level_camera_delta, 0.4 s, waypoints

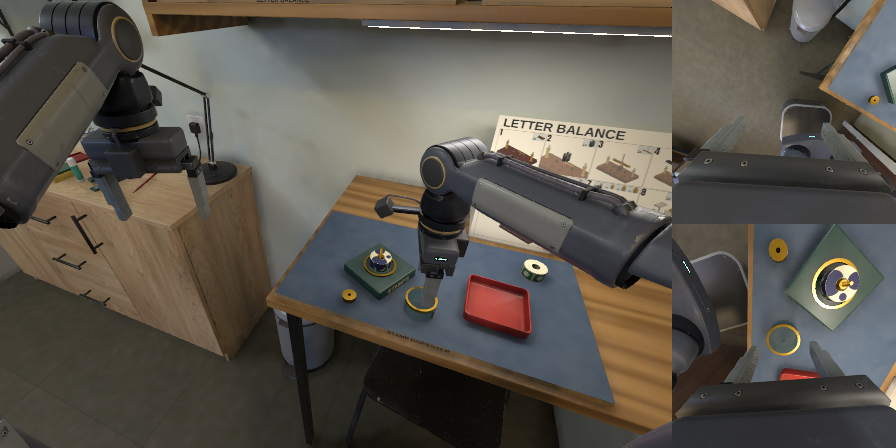R 158 408 377, 0 100 0, 16 0 99, 72. L -260 263 387, 0 100 0, 100 0 3, 110. Base. Camera 498, 0 60 80, 100 0 0

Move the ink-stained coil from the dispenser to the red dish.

R473484539500500500492 L500500500500500500500 B500500500
